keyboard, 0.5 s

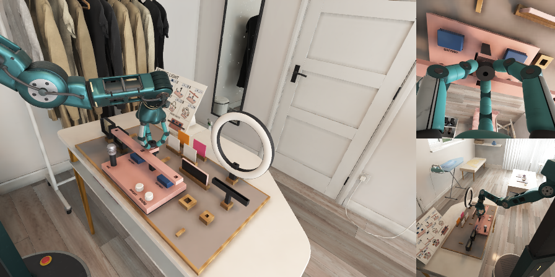R -156 429 664, 1 100 -1, 56 -1 -83, 28, tips 0 -23 152, 19 11 152, -19 11 153. Base. Camera 595, 6 51 86, 99 -11 0

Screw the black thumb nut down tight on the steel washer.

> e30 x20 thumb 0 15 -8 index -19 -11 -11 middle 19 -12 -13
